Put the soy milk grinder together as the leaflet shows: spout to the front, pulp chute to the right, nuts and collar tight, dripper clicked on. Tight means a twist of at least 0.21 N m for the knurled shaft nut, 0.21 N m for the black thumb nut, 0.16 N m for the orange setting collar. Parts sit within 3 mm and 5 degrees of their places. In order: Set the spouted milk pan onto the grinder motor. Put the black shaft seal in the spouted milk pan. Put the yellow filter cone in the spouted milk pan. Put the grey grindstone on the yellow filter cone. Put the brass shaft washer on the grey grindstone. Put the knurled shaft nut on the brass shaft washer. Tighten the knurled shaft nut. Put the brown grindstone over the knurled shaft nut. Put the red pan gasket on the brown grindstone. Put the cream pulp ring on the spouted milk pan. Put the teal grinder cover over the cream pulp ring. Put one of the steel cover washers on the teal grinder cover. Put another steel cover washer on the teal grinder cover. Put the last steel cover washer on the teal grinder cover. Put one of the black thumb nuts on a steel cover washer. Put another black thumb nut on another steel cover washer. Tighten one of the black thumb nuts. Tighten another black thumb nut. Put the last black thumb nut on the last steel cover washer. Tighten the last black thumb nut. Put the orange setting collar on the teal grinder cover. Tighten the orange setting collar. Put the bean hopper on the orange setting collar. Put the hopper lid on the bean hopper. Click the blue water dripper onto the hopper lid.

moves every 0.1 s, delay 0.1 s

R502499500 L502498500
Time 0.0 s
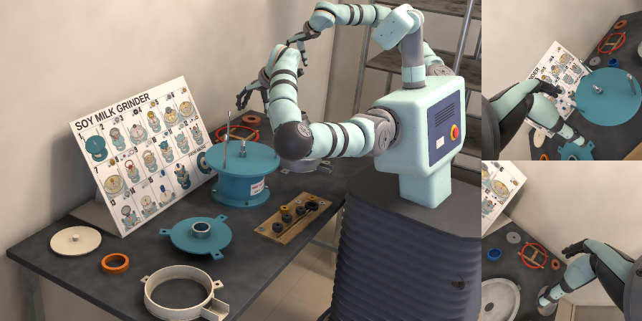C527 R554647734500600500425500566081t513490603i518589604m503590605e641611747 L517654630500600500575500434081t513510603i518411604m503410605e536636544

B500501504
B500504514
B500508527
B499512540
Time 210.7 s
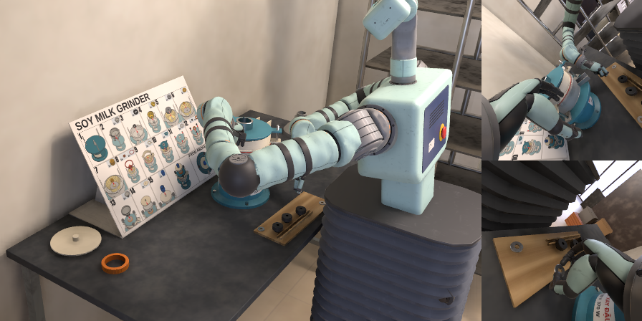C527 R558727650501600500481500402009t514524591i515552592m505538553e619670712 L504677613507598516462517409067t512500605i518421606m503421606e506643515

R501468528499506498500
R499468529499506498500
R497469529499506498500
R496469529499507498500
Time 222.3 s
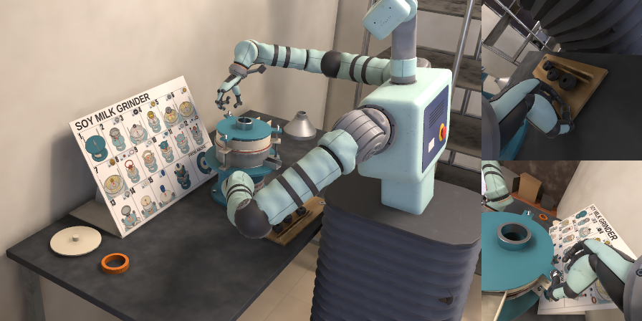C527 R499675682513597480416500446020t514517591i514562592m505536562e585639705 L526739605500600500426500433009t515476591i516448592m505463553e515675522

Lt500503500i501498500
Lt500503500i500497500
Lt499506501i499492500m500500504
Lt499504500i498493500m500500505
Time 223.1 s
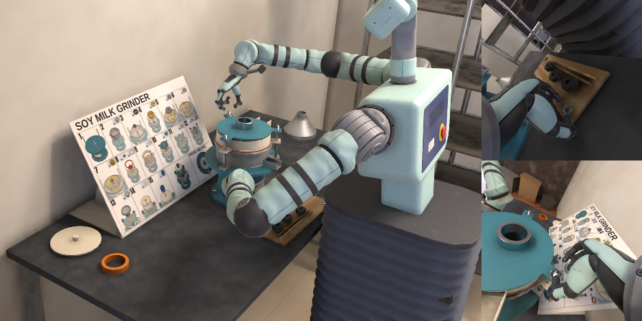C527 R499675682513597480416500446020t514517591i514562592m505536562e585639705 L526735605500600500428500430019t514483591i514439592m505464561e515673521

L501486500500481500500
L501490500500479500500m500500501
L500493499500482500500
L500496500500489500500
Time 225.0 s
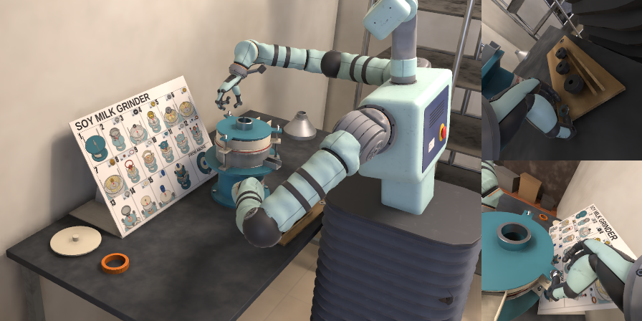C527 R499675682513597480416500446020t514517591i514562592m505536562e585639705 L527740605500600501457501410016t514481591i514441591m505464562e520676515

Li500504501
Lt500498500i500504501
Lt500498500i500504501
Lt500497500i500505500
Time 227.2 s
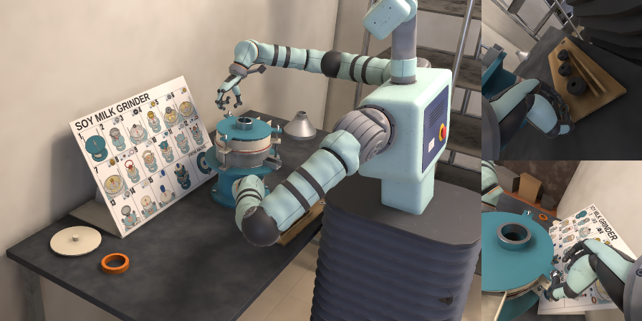C527 R499675682513597480416500446020t514517591i514562592m505536562e585639705 L527738605500600500457500410009t514477591i516447592m505463553e519675515

L501503500
hold
hold
hold
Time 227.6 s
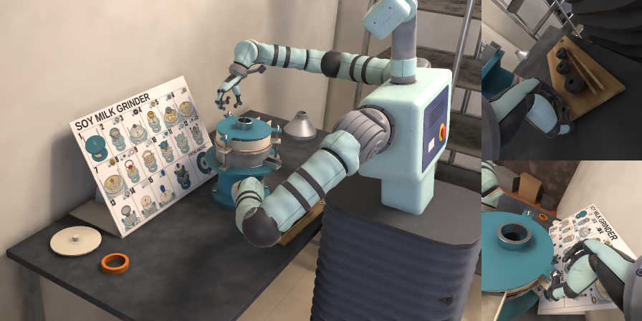C527 R499675682513597480416500446020t514517591i514562592m505536562e585639705 L527739605500600500457500410009t514477591i516447592m505463553e520676515

Lt501496498i500504498
L501498500500499500500t500500499i500501500
Lt500501500i500499500
Lt499502500i500498500
Lt499503500i500497500
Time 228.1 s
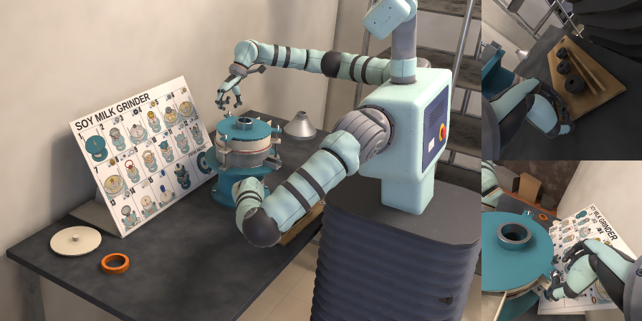C527 R499675682513597480416500446020t514517591i514562592m505536562e585639705 L527739605500600500458501409010t515477591i516447592m505463553e520676515

Lt499506500i499493500m500501504
Lt500504500m500500505
L501497500500501500500i498495500m500500506
L501490500i499498500m500500505
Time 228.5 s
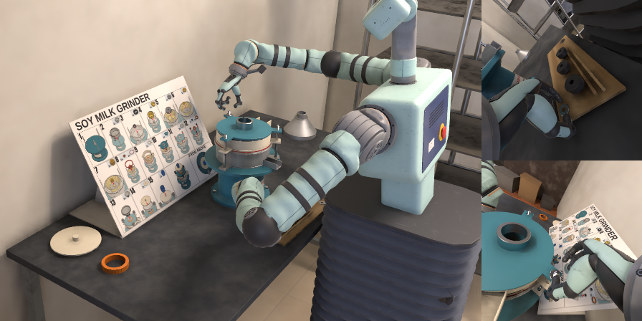C527 R499675682513597480416500446020t514517591i514562592m505536562e585639705 L527739605500600500457501409018t514482591i515440592m505463557e520676515

L501483500500502500500m500500504
L501483500500507500500m500500503
L501486500500511500500
L501489500499513500500
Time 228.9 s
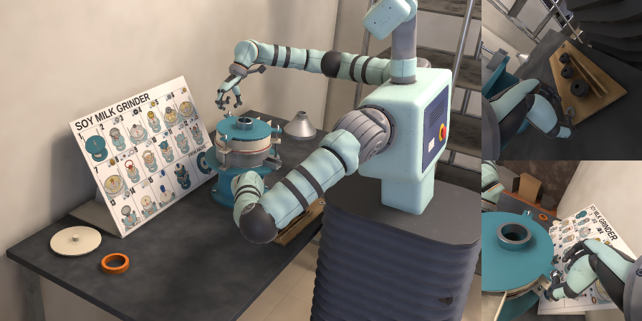C527 R499675682513597480416500446020t514517591i514562592m505536562e585639705 L527733605500600500451500413019t514482591i514439592m505463562e516672516

L501492500499512500500
L501495500500507500500
hold
hold
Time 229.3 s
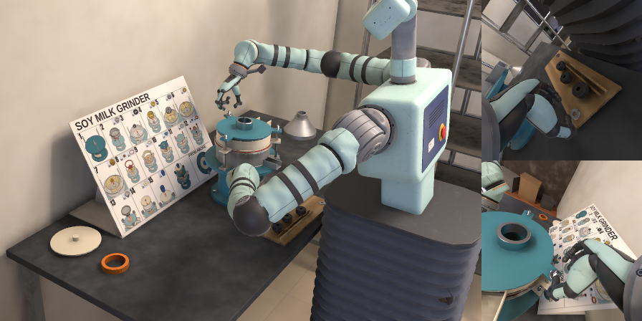C527 R499675682513597480416500446020t514517591i514562592m505536562e585639705 L527731605500600500439500421019t514482591i514439592m505463562e514670518

hold
L501509500
L501519500500501501500
L501519500500501501500
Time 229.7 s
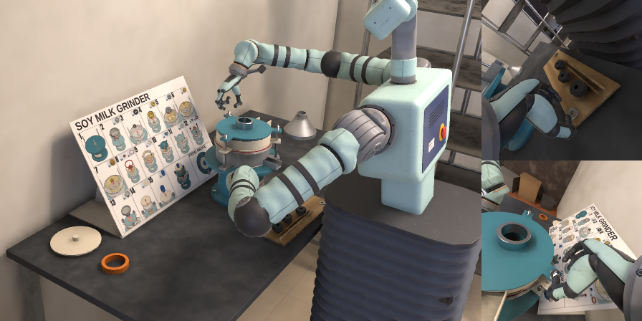C527 R499675682513597480416500446020t514517591i514562592m505536562e585639705 L527735605500600500439500421019t514482591i514439592m505463562e515672519

L501515500
L502508500
hold
hold
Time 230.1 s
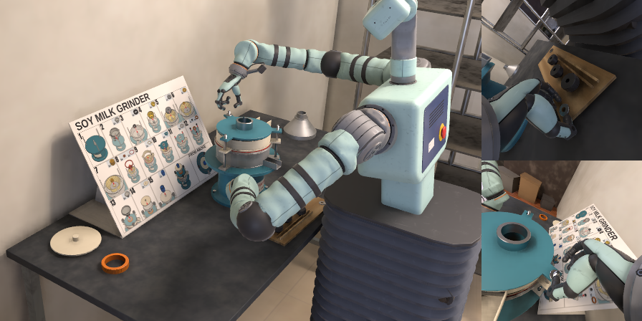C527 R499675682513597480416500446020t514517591i514562592m505536562e585639705 L527740605500600500439500421019t514482591i514439591m505463562e517675519

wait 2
Lt500497500i500502501
Lt500495500i500504501
Li500505501
Li500505500
Lt500498500i500505500
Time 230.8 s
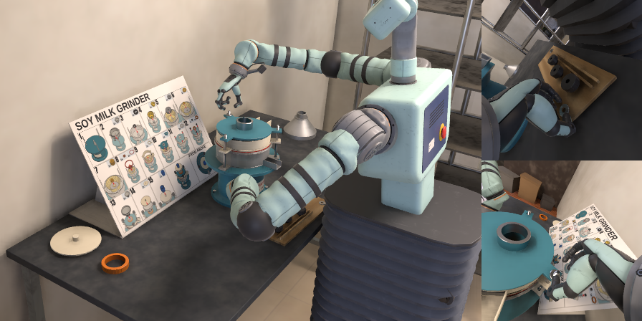C527 R499675682513597480416500446020t514517591i514562592m505536562e585639705 L527739606500600500439500421013t514478591i514443591m505463562e517675519

Li500505500
Lt501498500i501505501
Lt500499500i500501500
L500500499t500499499i500502499
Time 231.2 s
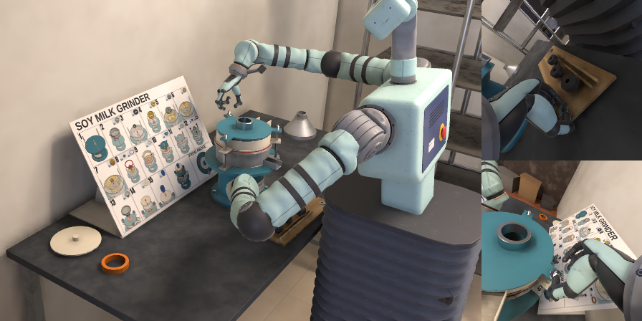C527 R499675682513597480416500446020t514517591i514562592m505536562e585639705 L527739606500600500439500421009t514477591i515447592m505463562e517675519

Lt500497498i500503498m500500498
Lt500496499i501504499m500500497
hold
Lt500497499m500500497
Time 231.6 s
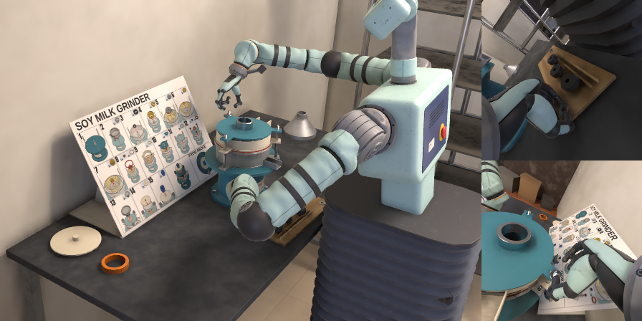C527 R499675682513597480416500446020t514517591i514562592m505536562e585639705 L527740605500600500439500421009t514476590i515447591m505463560e517675519

hold
hold
L501494499
L501491499
L501493500t500496499i500505498
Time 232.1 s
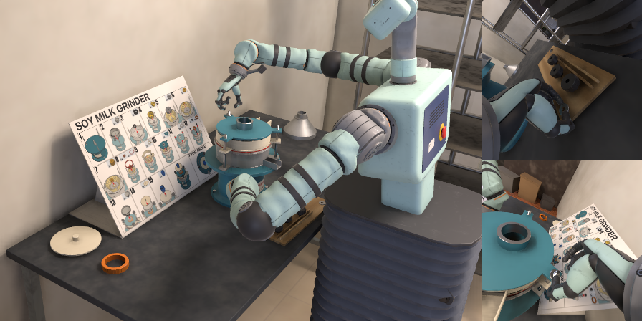C527 R499675682513597480416500446020t514517591i514562592m505536562e585640705 L527738605499600500439500421008t514476590i515447592m505463557e516674519

L501496500t500495498i500506497m500500499
hold
Lt500493497i501507497m500500498
L501498500
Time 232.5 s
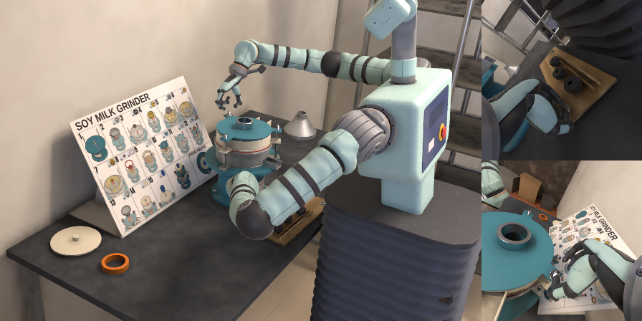C527 R499675682513597480416500446020t514517591i514562592m505536562e585639705 L527737605499600500439500421008t514476591i515448592m505463556e516673519

L501493500t501492497i502509496m500500498
L501486500
L501479500
L500473501499500499500m500499498
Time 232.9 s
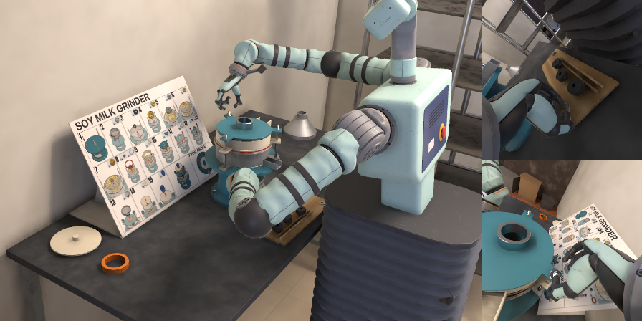C527 R499675682513597480416500446020t514517591i514562592m505536562e585639705 L527732605499600500439500421008t515476591i516448592m505463554e514671518

L498466503499499499500
L496461505499499499500
L494459508499499498500
L492460511498498497500
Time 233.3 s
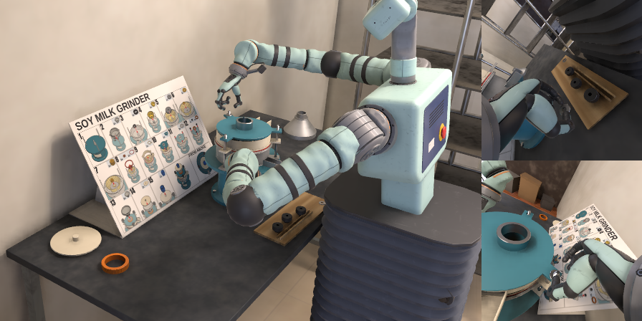C527 R499675682513597480416500446020t514517591i514562592m505536562e585639705 L525716607501600498440500420009t515476591i516448592m505462553e509662519

L490461513498498497500
L488462515498498497500
L486463516498498497500
L485464518498497497500
